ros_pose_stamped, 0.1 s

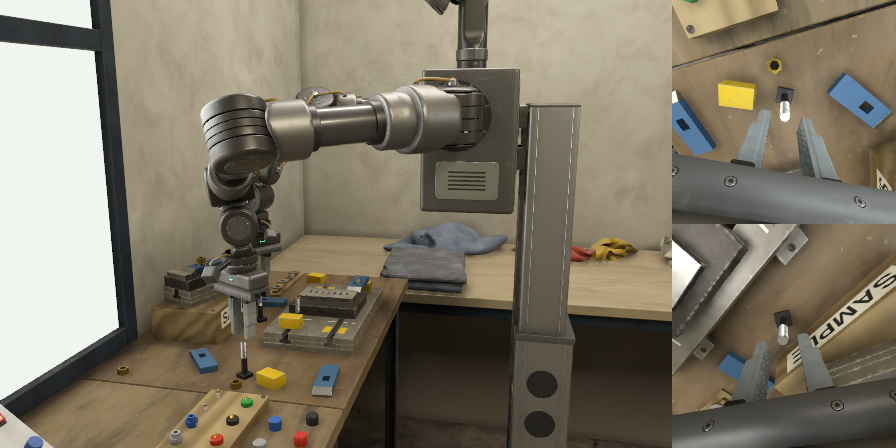R 536 17 98, 0 -1 -100, 54 84 -1, 30. L 453 312 98, 0 0 -100, 88 -47 0, 29. Base. Camera -6 1362 542, 24 -95 -21, -97 -25 -1
right_pose: {position: {x: 0.5361, y: 0.0168, z: 0.0979}, orientation: {x: 0.283, y: 0.959, z: -0.003, w: 0.000}}
right_gripper: {position: 0.0296}
left_pose: {position: {x: 0.4529, y: 0.3121, z: 0.0982}, orientation: {x: -0.859, y: -0.513, z: -0.001, w: 0.000}}
left_gripper: {position: 0.0293}
base: {forward: 0.0000, left: 0.0000, turn_left: 0.000}

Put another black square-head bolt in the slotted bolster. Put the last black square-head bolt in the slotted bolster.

right_pose: {position: {x: 0.5348, y: 0.0162, z: 0.0810}, orientation: {x: 0.277, y: 0.961, z: 0.000, w: 0.004}}
left_pose: {position: {x: 0.4531, y: 0.3116, z: 0.0814}, orientation: {x: -0.860, y: -0.510, z: -0.005, w: -0.003}}
